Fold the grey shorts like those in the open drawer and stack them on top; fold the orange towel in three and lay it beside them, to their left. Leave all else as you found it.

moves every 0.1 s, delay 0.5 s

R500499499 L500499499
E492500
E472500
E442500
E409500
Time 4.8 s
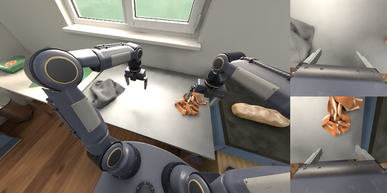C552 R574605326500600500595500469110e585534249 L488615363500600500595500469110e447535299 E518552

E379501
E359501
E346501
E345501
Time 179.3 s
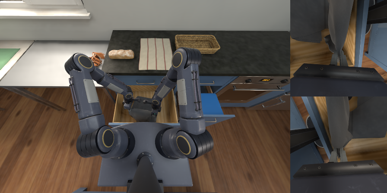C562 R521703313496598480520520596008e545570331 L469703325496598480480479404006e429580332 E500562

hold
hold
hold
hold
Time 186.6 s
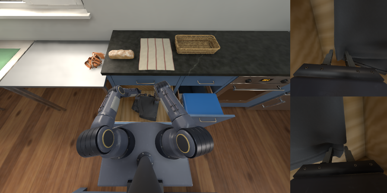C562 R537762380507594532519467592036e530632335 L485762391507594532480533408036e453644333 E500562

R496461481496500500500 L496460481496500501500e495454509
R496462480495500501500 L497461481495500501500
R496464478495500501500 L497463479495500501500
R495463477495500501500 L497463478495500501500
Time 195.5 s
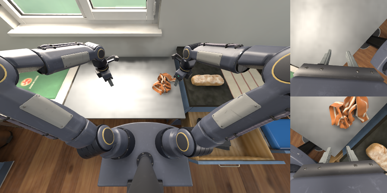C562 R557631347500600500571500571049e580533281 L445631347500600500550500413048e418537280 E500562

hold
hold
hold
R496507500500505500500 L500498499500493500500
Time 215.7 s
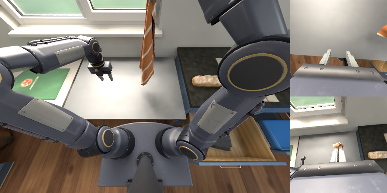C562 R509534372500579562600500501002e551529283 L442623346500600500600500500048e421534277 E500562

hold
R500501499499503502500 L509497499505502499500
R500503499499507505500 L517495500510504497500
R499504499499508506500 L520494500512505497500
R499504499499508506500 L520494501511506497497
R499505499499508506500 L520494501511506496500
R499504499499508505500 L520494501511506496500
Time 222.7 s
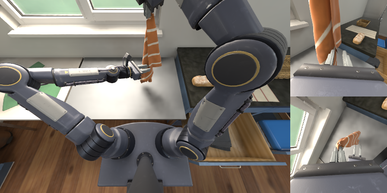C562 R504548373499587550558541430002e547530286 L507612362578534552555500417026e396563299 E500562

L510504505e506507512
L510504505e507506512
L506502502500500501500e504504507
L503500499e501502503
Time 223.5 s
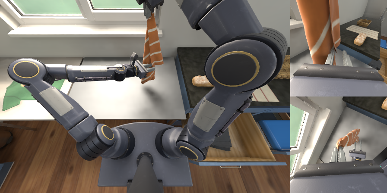C562 R504548373499587550558541430002e547530286 L515616367578534552555500417026e401568309 E500562

L500499500
hold
hold
L500499499
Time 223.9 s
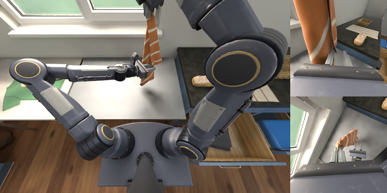C562 R504548373499587550558541430002e547530286 L516616367578534552555500417026e402568309 E500562

hold
hold
hold
hold
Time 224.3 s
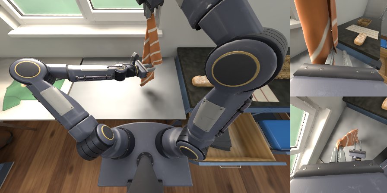C562 R504548373499587550558541430002e547530286 L516616367578534552555500417026e402568309 E500562

hold
hold
hold
hold
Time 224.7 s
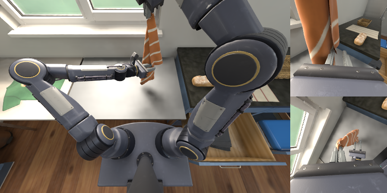C562 R504548373499587550558541430002e547530286 L515615367578534552555500417026e402568309 E500562

hold
hold
hold
hold
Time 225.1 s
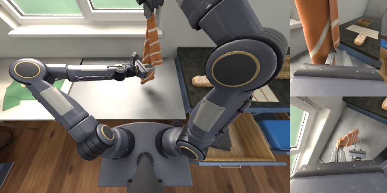C562 R504548373499587550558541430002e547530286 L515615367578534552555500417026e402568309 E500562

hold
hold
L501499499500500500474
hold
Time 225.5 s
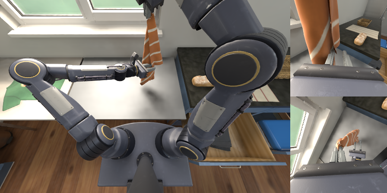C562 R504548373499587550558541430002e547530286 L515615367578534552555500417026e402568309 E500562

hold
hold
hold
hold
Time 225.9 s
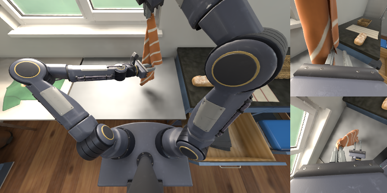C562 R504548373499587550558541430002e547530286 L515615367578534552555500417026e402568309 E500562

hold
hold
hold
hold
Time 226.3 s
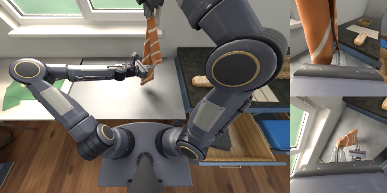C562 R504548373499587550558541430002e547530286 L515615367578534552555500417002e402568309 E500562

hold
hold
hold
hold
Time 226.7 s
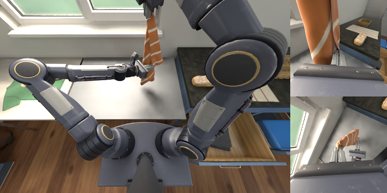C562 R504548373499587550558541430002e547530286 L515615367578534552555500417001e402568309 E500562

hold
hold
hold
hold
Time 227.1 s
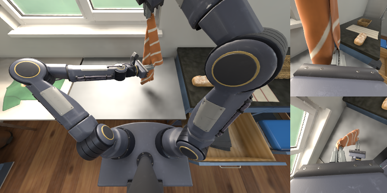C562 R504548373499587550558541430002e547530286 L515615367578534552555500417001e402568309 E500562

hold
hold
hold
hold
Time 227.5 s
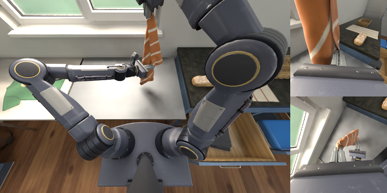C562 R504548373499587550558541430002e547530286 L515615367578534552555500417001e402568309 E500562

hold
hold
hold
hold
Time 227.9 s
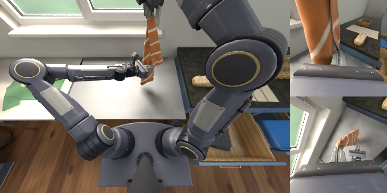C562 R504548373499587550558541430002e547530286 L515615367578534552555500417001e402568309 E500562

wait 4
R501500499500501500500 L498499498
R504501499 L489498493498501503500
R506502499500501501500 L479497488496502506500
R509502499500502501500 L475496486496503508500
R509502500 L474496487496504508500e514458460
R508503500500501501500 L475494490495504507500e522458462
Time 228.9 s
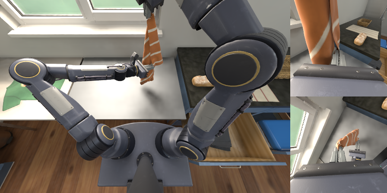C562 R504548373499587550558541430002e547530286 L515615367578534552555500417001e402568309 E500562

R508503500500502501500 L477492492496503507500
R508502500 L477492494496503508500
R508502500500501501500 L477493495495503508500
R508503500500502501500 L477492497495505509500
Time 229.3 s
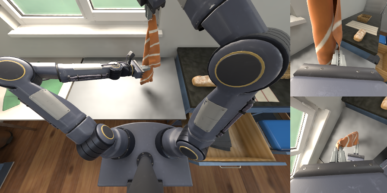C562 R506549373500587550556541428002e548530285 L508614364577542548553500415001e402557299 E500562

R508502500500502501500 L478491499496506510500
R508502500499502501500 L478490500496507511500
R508503500499502502500 L478489501496508512500e512494497
R508503500499502502500 L479489502495508512500e512496502
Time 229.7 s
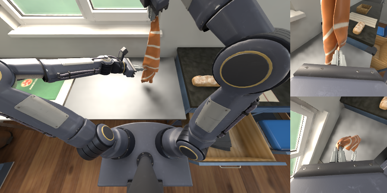C562 R509551374500587550554542427002e550530284 L497612360574553542549500413001e411541283 E500562

R508502500499502501500 L481488503495508511500e516495504
R508501500499502501500 L482488503496507511500e522493506
R508501500499502501500 L484486503497507511500e527491506
R508502500499502501500 L486486504499506512500e529491503
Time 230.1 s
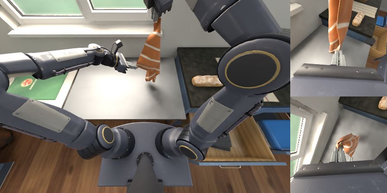C562 R512552374500587549552542426002e552529284 L488609360569564533543501410001e417536277 E500562

R507502500499503501500 L487486505502505512500e531492499
R506502500499503501500 L487486505504504512500e531492496
R506501499499502501500 L487484505505503512500e530493495
R506501499499502501500 L488483506505503513500e530494496
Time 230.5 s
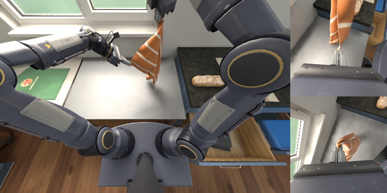C562 R516553375500588548549542423002e554529284 L478603361559578519531500405001e425533278 E500562

R506502500499503502500 L489483507505503513500e530496498
R506502500499503502500 L490482507505503513500e529498499
R506502500499503501500 L491482506505503512500e528499499
R506501500499502501500 L493481506505503512500e528500500
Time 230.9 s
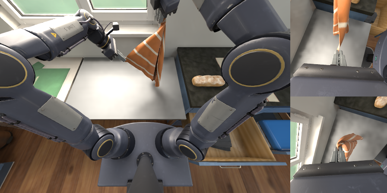C562 R518554375500589546545541421002e554529284 L472597364546587517523506403001e437529277 E500562

R506502500500502501500 L494479507505503512500e528501501
R507502500500503501500 L497477507505503510500e523502501
R507502500499504502500 L499476507506502508500e517502500
R507501500499504502500 L499475507506501507500e515502500
